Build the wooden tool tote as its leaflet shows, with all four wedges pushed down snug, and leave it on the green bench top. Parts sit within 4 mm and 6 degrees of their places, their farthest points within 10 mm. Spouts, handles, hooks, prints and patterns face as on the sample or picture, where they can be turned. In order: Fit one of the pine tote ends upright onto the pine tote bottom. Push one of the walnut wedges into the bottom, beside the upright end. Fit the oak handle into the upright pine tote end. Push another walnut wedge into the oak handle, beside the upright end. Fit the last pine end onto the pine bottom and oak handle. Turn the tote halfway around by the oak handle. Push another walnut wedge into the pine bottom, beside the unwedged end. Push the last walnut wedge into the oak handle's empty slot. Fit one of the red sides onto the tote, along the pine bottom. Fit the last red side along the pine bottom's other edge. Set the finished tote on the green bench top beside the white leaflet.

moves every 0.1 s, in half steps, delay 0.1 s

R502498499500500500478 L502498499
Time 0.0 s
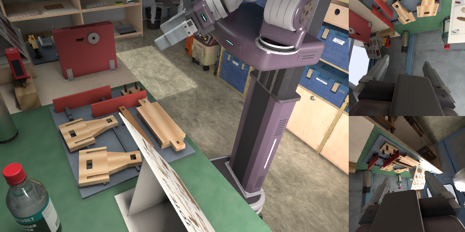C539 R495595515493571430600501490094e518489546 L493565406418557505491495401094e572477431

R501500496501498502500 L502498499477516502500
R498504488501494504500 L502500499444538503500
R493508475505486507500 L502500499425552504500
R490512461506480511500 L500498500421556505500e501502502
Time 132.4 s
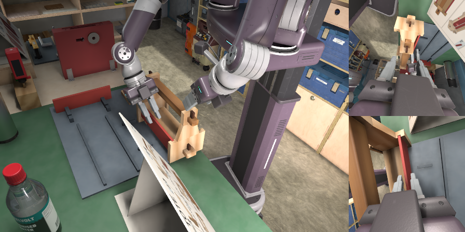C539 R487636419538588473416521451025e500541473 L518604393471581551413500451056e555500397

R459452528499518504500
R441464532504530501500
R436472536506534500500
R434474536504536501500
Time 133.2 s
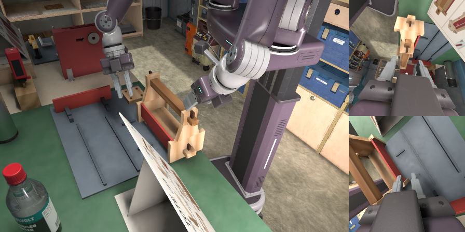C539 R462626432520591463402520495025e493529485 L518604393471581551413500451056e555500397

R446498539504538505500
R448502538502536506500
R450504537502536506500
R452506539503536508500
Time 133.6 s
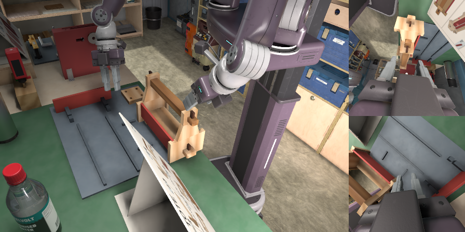C539 R450626440506592461404516524025e490528491 L518604393471581551413500451056e555500397

R452508539503536508500
R454512538503536508500
R455516540503536508500
R457516541503536508500
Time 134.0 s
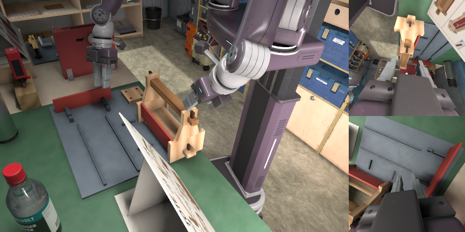C539 R439629448491593464414511549025e488528494 L518604393471581551413500451056e555500397

R457518541502538510500
R459520540502536510500
R461520540502536510500
R461522540502536510500
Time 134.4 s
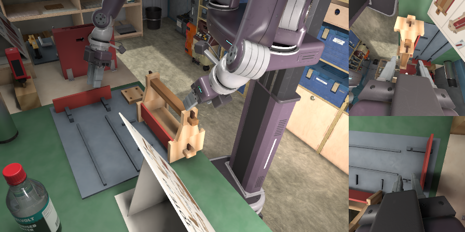C539 R428635457473592470433505574025e486531496 L518604393471581551413499451056e555500397

R465522538503534509500
R470520534503530508500
R477514525500522506500
R489508517499512504500
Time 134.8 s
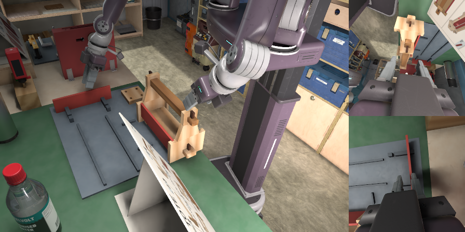C539 R422639463465591477448501585025e484534496 L518604393471581551413500451056e555500397

R495500508501506504500
hold
hold
hold
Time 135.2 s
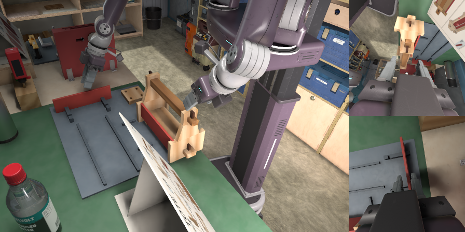C539 R421639464463590479450500587025e483534496 L518604393471581551413499451056e555500397

R498510501
R493520498
R488530496
R487534494
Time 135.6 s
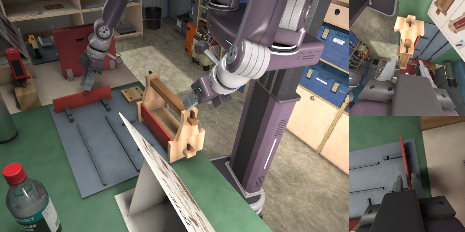C539 R419643463463590479451500587025e482539496 L518604393471581551413499451056e555500397

R490530495
R492522496
R496510499
hold
